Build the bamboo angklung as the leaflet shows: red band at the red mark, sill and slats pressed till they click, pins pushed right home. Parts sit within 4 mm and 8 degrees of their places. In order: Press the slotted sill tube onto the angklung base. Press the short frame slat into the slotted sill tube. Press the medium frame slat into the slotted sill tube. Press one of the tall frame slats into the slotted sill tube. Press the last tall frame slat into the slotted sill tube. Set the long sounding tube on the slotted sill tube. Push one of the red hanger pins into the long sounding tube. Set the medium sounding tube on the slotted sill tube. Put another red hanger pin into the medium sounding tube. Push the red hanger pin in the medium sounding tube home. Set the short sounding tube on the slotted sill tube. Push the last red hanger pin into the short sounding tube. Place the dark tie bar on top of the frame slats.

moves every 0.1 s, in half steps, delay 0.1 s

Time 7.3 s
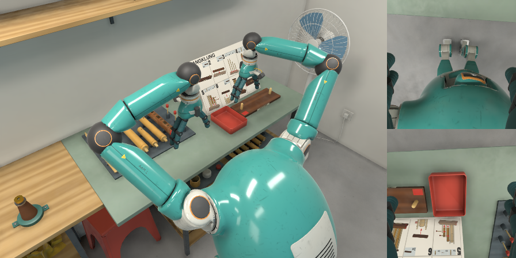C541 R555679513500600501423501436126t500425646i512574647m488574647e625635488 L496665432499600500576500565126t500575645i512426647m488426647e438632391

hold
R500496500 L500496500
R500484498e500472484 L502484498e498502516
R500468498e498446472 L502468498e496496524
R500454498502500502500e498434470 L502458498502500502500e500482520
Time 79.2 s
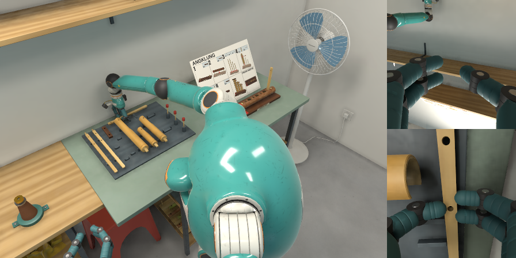C541 R401737544499600503434497575008t500486629i512511630m488511630e467668507 L432666338463501593407501463019t500519645i512482646m488483646e518697262

R502466492502502502500
R502462488504506502500
R502450484508512504500
R500440478510518508500
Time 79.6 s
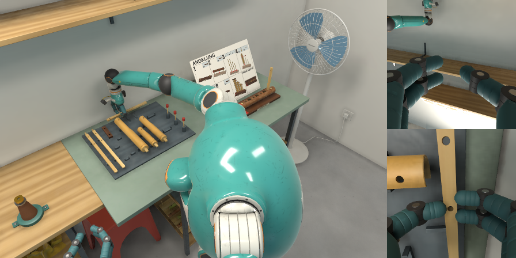C541 R401730542498600505436495577008t500486629i512511630m488511630e472666512 L432666338463501593407500463019t500519645i512482646m488483646e518697262

R502432476514522512500
R502432474514526514500
R502436476514528516500
R500442480514528516500
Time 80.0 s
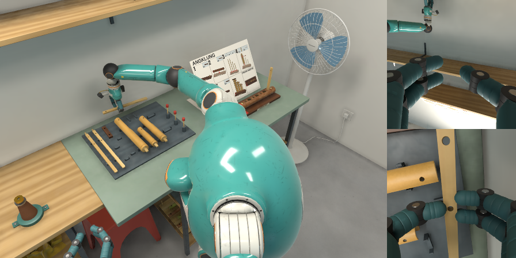C541 R401715537491598516450482585008t500486629i512511630m488511630e481660519 L432666338463501593407500463019t500519645i512482646m488483646e518697262

R502450484514528518500
R502456486514528520500e520490510
R502460488514528520500
R504462490514528520500
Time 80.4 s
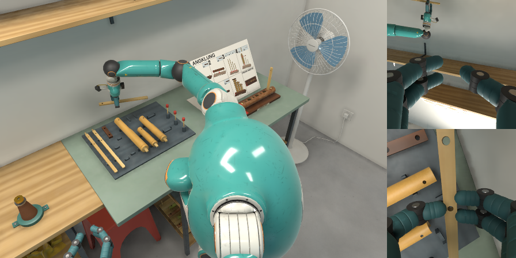C541 R401703533480593531476464590008t500486629i512511630m488511630e487656523 L432666338463501593407500463019t500519645i512482646m488483646e518697262

R504466492512526520500
R504466494512526520500
R506466494514528520500
R508468494514528520500
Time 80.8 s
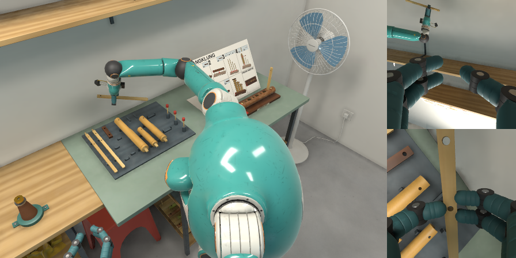C541 R402696532474586543497455589008t500486629i512511630m488511630e489654524 L432666338463501593407501463019t500519645i512482646m488483646e518697262

R508470494514526520500
R510470496514526520500
R510470496514526520500
R512470494516526520500
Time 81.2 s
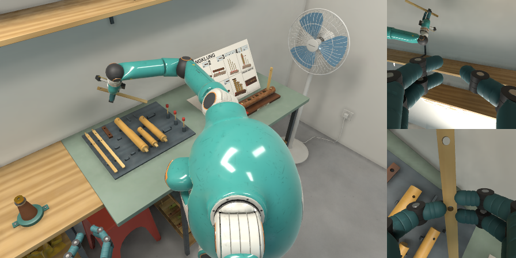C541 R404688531472577557523447582008t500486629i512511630m488511630e489653524 L432666338463501593407501463019t500519645i512482646m488483646e518697262

R514472492516526520500e492492498
R514474492516526522500e492480498
R516476494518524522500e490474496
R518474494518524520500e490474496
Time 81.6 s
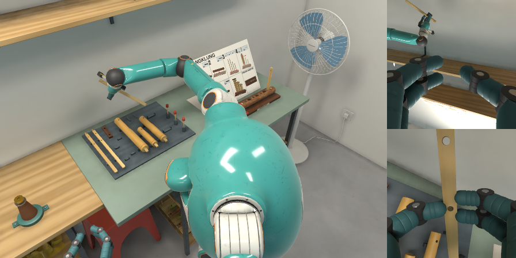C541 R406682530472564571547444569008t500486629i512511630m488511630e487651523 L432666338463501593407501463019t500519645i512482646m488483646e518697262

R520482494518524520500e488478494
R520484494518522522500e488480494
R520484496518522522500e488484494
R518492498518520520500e486486492
